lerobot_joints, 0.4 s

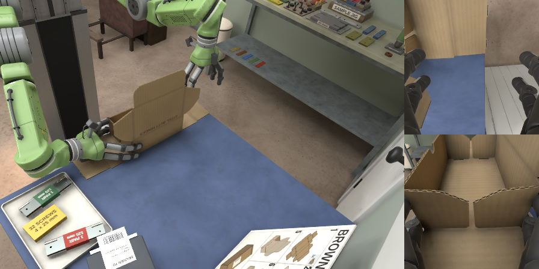R joints 18 -1 63 6 110 -122 17, 504 -90 28, 3 96 -29, 100 -3 -1, 119, tips 18 -68 148, 18 67 148, -18 68 149, -18 -68 148. L joints 0 -10 82 43 56 -145 -39, 535 206 123, 7 3 -100, 9 99 4, 110, tips 18 64 147, 18 -62 147, -18 -62 147, -18 62 147. Torso joints 724. Base. Camera 1033 -434 700, -41 58 -71, 71 69 16
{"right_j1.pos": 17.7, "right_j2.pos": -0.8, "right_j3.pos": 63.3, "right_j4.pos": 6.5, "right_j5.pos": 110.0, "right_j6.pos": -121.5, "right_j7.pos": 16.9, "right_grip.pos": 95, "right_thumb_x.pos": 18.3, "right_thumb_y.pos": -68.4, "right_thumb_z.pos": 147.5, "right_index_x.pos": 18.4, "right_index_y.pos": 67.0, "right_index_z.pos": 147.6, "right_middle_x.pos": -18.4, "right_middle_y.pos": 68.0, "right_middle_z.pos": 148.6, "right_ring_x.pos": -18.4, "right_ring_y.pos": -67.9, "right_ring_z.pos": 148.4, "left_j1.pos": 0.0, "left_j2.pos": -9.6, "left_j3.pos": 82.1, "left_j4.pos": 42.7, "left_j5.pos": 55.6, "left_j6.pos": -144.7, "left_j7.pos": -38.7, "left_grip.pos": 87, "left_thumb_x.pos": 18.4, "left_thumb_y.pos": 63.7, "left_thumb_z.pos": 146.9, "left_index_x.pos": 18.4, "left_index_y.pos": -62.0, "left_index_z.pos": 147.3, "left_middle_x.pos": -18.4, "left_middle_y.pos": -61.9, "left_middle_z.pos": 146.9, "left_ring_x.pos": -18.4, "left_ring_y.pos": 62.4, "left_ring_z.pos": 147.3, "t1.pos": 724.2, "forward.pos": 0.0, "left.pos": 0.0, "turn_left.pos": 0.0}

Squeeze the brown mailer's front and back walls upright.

{"right_j1.pos": 17.6, "right_j2.pos": 0.1, "right_j3.pos": 63.5, "right_j4.pos": 5.0, "right_j5.pos": 109.9, "right_j6.pos": -121.8, "right_j7.pos": 16.7, "right_grip.pos": 82, "right_thumb_x.pos": 18.3, "right_thumb_y.pos": -47.1, "right_thumb_z.pos": 151.5, "right_index_x.pos": 18.4, "right_index_y.pos": 34.0, "right_index_z.pos": 151.6, "right_middle_x.pos": -18.4, "right_middle_y.pos": 10.0, "right_middle_z.pos": 148.6, "right_ring_x.pos": -18.4, "right_ring_y.pos": -12.9, "right_ring_z.pos": 149.4, "left_j1.pos": -5.4, "left_j2.pos": -34.6, "left_j3.pos": 69.5, "left_j4.pos": 85.5, "left_j5.pos": 29.3, "left_j6.pos": -121.5, "left_j7.pos": -82.5, "left_grip.pos": 70, "left_thumb_x.pos": 18.4, "left_thumb_y.pos": 52.2, "left_thumb_z.pos": 146.9, "left_index_x.pos": 18.4, "left_index_y.pos": -50.5, "left_index_z.pos": 146.7, "left_middle_x.pos": -18.4, "left_middle_y.pos": -50.9, "left_middle_z.pos": 146.9, "left_ring_x.pos": -18.4, "left_ring_y.pos": 51.4, "left_ring_z.pos": 146.8, "t1.pos": 721.6, "forward.pos": 0.0, "left.pos": 0.1, "turn_left.pos": 0.0}
